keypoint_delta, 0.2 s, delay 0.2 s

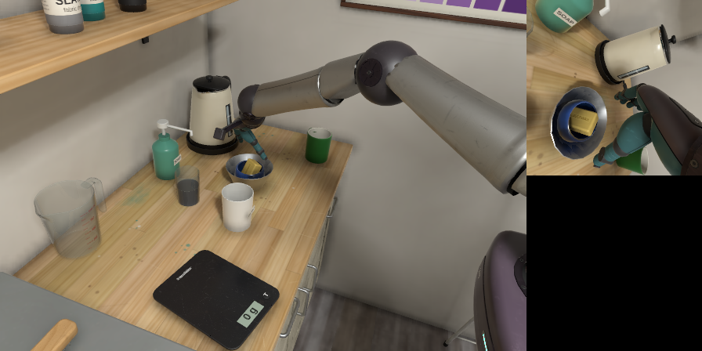R -2 558 964, 35 91 23, -55 0 84, 96, tips 15 -12 123, 21 105 124, 4 105 125, -12 104 122, -28 100 104. Camera 681, 3 56 83, 100 -5 0

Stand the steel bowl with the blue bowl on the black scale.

R504499504482503504515503478t500516501i500488501m500489500r500490500l499496502
